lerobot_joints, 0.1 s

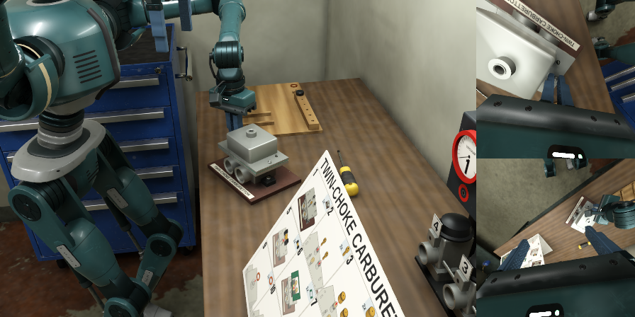R joints 148 31 -116 92 -42 98 -127, 389 -147 411, 0 0 -100, 0 100 0, 110. L joints 95 25 -102 103 -90 78 -35, 430 57 89, 3 -1 -100, -92 38 -3, 8. Torso joints 418. Base. Camera 738 -925 674, -25 80 -54, 96 26 -5
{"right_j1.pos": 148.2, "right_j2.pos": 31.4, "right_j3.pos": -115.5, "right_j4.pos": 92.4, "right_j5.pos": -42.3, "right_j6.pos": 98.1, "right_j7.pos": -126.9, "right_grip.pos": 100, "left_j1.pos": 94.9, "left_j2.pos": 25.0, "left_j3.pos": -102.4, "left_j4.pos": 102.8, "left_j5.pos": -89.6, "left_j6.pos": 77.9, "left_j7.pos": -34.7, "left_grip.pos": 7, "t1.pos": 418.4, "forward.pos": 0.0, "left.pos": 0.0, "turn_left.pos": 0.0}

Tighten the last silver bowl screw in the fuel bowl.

{"right_j1.pos": 148.1, "right_j2.pos": 31.5, "right_j3.pos": -115.5, "right_j4.pos": 92.4, "right_j5.pos": -42.4, "right_j6.pos": 98.2, "right_j7.pos": -127.0, "right_grip.pos": 100, "left_j1.pos": 94.3, "left_j2.pos": 24.8, "left_j3.pos": -102.0, "left_j4.pos": 102.6, "left_j5.pos": -89.9, "left_j6.pos": 77.9, "left_j7.pos": -63.7, "left_grip.pos": 0, "t1.pos": 418.2, "forward.pos": 0.0, "left.pos": -0.1, "turn_left.pos": 0.0}
